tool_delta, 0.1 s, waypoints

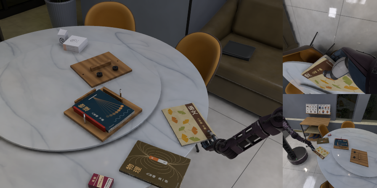R 338 1039 967, -31 0 95, 0 100 0, 23, tips 12 21 104, 18 56 105, 3 58 105, -11 57 102, -23 59 92. Base. Camera 1020, 1 63 77, 100 -2 0

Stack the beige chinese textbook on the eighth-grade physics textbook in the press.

R500500500499500500496t500502500i500498500m500499500r500498500l500498500 B500501500
